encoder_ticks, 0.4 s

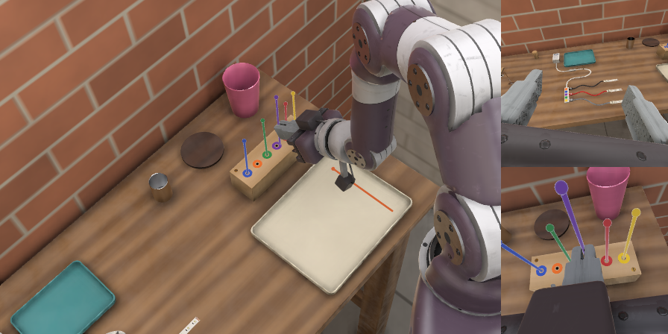R joints 73 43 62 76 -28 -58 -1, 274 -591 122, 59 -59 -54, -71 -71 0, 2. L joints 7 20 56 128 -53 -87 144, 336 44 300, 62 -73 -29, -78 -56 -27, 94. Torso joints 889. Camera 276 134 1098, 5 -55 -83, -100 3 -8
2883,2540,2751,2918,1728,1384,2039,2,2133,2280,2688,3502,1441,1056,3681,94,889

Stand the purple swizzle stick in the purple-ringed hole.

2879,2545,2747,2911,1731,1391,2042,0,2132,2280,2688,3502,1441,1056,3681,94,889
